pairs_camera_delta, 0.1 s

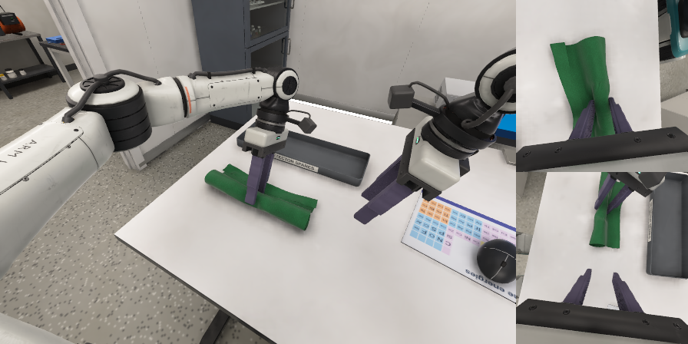R 204 62 429, -25 61 75, 52 -57 64, 50. L -7 57 556, -20 91 36, -46 24 -86, 33. Base. Camera 437, 0 -75 -67

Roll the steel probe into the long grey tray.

R: position x=+0 y=+0 z=+0 rotation rx=+0.1 ry=-0.1 rz=-0.1 | L: position x=+5 y=-20 z=-6 rotation rx=+2.3 ry=+1.0 rz=-1.1 grip=-33 | base forward=+0 left=+0 turn_left=+0.0
